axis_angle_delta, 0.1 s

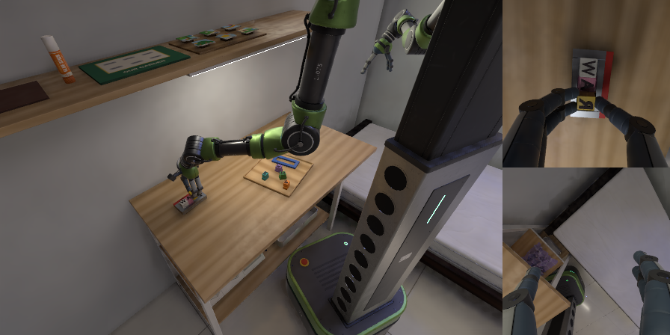R 599 -519 250, 4 -2 -100, -24 -97 1, 126, tips 0 -75 146, 12 74 147, -12 74 147. L 343 578 56, -5 10 -99, 93 37 -1, 20, tips 0 19 145, 12 -18 146, -12 -18 147. Base. Camera -402 592 757, 72 -26 -65, -39 -92 -6

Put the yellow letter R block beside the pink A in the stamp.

right position: 0.0 0.0 0.0
left position: 0.0 0.0 -0.7; rotation: 0.57 -0.68 0.47 0.1; gripper: 0.5; thumb: 0.0 -0.5 -0.2; index: 0.0 0.5 -0.1; middle: 0.0 0.5 -0.2
base: 0.0 0.0 0.0
